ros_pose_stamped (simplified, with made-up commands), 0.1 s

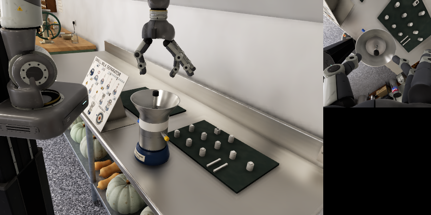R 414 183 371, 4 -1 -100, 99 -14 4, 87, tips 0 -56 176, 30 122 159, 0 54 178, -30 122 159. Base. Camera 489 -637 620, -6 90 -44, 99 9 6
pose: {position: {x: 0.4137, y: 0.1833, z: 0.3710}, orientation: {x: 0.754, y: 0.656, z: 0.015, w: 0.016}}
gripper: {position: 0.0872}
thumb: {thumb_x: 0.0000, thumb_y: -0.0562, thumb_z: 0.1758}
index: {index_x: 0.0303, index_y: 0.1225, index_z: 0.1591}
middle: {middle_x: 0.0000, middle_y: 0.0543, middle_z: 0.1776}
ring: {ring_x: -0.0303, ring_y: 0.1220, ring_z: 0.1588}
base: {forward: 0.0000, left: 0.0000, turn_left: 0.000}

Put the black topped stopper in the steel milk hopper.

pose: {position: {x: 0.4207, y: 0.2244, z: 0.3839}, orientation: {x: 0.754, y: 0.656, z: 0.012, w: 0.016}}
gripper: {position: 0.0897}
thumb: {thumb_x: 0.0000, thumb_y: -0.0578, thumb_z: 0.1757}
index: {index_x: 0.0303, index_y: 0.1241, index_z: 0.1579}
middle: {middle_x: 0.0000, middle_y: 0.0552, middle_z: 0.1775}
ring: {ring_x: -0.0303, ring_y: 0.1248, ring_z: 0.1569}
base: {forward: -0.0001, left: 0.0000, turn_left: 0.000}
